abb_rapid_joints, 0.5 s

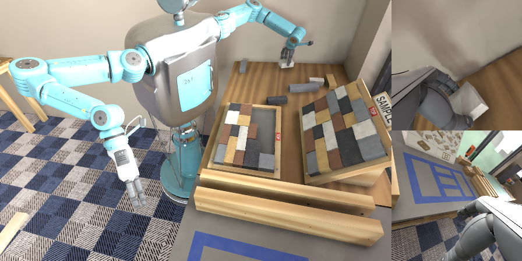R joints 58 112 -60 133 59 -53 66, 380 -474 164, 0 -1 -100, 91 -42 0, 96, tips 15 -12 123, 21 106 124, 4 106 125. L joints 100 103 -115 91 61 -90 133, 214 701 44, 0 0 -100, 76 -66 0, 50, tips 15 -14 124, 21 -78 126, 4 -79 126. Torso joints 259. Base. Camera 812 -577 715, -58 47 -67, 69 71 -10
T_ROB_R: MoveAbsJ [57.9,111.6,-59.6,133.1,59.1,-53.5,66.2], vmax, fine, tool0;
T_ROB_R: g_MoveTo 96.0;
T_ROB_R: Set_thumb [15.0,-12.0,123.1];
T_ROB_R: Set_index [21.2,105.6,124.3];
T_ROB_R: Set_middle [4.0,106.3,125.3];
T_ROB_L: MoveAbsJ [100.3,102.6,-114.7,90.6,60.8,-90.5,133.3], vmax, fine, tool0;
T_ROB_L: g_MoveTo 49.5;
T_ROB_L: Set_thumb [15.0,-13.8,124.5];
T_ROB_L: Set_index [21.3,-78.1,125.6];
T_ROB_L: Set_middle [3.9,-78.6,125.6];
Set_torso [259.1];
Set_base [0.0,0.0,0.0];

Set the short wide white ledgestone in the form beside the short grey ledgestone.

T_ROB_R: MoveAbsJ [57.8,111.6,-59.8,133.1,58.8,-53.3,66.3], vmax, fine, tool0;
T_ROB_L: MoveAbsJ [104.2,103.4,-110.3,113.0,57.7,-103.7,134.8], vmax, fine, tool0;
T_ROB_L: g_MoveTo 35.0;
T_ROB_L: Set_thumb [17.1,-44.1,117.4];
T_ROB_L: Set_index [20.8,-58.7,122.0];
T_ROB_L: Set_middle [4.1,-67.3,123.1];
Set_torso [260.0];
Set_base [-0.1,-0.1,0.0];
